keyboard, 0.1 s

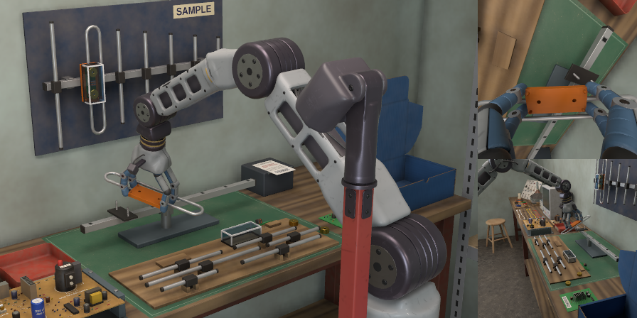R -223 660 1743, -13 95 27, -89 -24 40, 90, tips 18 -54 147, 18 52 147, -18 52 146, -18 -54 147. Base. Camera 806, 0 31 95, 100 0 0

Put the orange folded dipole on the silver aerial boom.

> a7 r2 w6 k3 e4 l1 x15
